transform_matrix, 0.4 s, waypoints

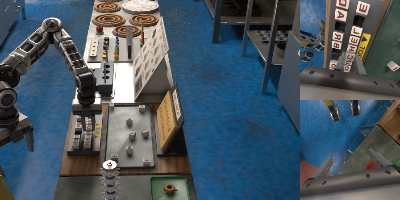R 404 -2 230, 0 0 -100, 0 100 0, 110. L 260 430 47, 0 1 -100, 75 66 1, 25. Base. Camera 1329 -547 1020, -53 68 -51, 78 62 2
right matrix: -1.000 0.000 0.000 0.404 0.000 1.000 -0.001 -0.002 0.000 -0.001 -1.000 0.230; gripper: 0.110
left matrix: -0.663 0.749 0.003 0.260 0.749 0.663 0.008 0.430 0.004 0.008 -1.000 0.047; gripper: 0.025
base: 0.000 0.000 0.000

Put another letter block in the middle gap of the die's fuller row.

right matrix: -1.000 0.000 0.001 0.403 0.000 1.000 -0.001 -0.003 -0.001 -0.001 -1.000 0.230
left matrix: -0.655 0.756 0.004 0.260 0.756 0.655 0.009 0.430 0.004 0.009 -1.000 0.038; gripper: 0.000
